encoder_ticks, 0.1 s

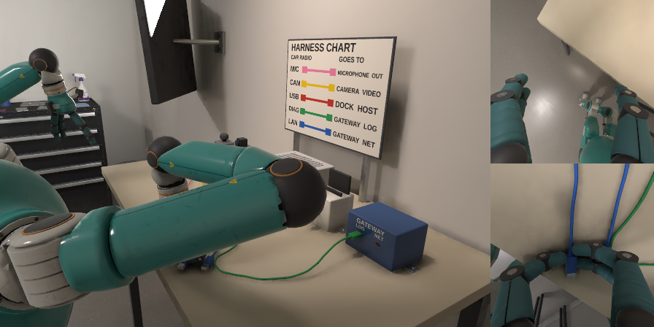R joints 127 70 -73 140 -76 94 -31, 354 -151 1, 8 -11 -99, 63 -77 14, 9, tips 0 -16 129, 12 8 130, -12 12 131. L joints 141 125 -65 126 -67 111 -35, 340 419 165, 24 9 -97, 33 -94 0, 126, tips 0 75 145, 12 -74 147, -12 -74 147. Torso joints 306. Base. Camera 0 -706 432, 65 69 -31, 73 -68 0
3497,2849,1222,3645,1183,3115,1699,9,0,-16,129,12,8,130,-12,12,131,3647,3473,1304,3480,1290,3308,1648,126,0,75,145,12,-74,147,-12,-74,147,306,0,0,2048

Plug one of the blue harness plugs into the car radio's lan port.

3497,2848,1222,3645,1182,3115,1699,0,0,-10,127,12,5,129,-12,7,129,3647,3473,1304,3480,1290,3308,1648,126,0,75,145,12,-74,147,-12,-74,147,306,0,0,2048
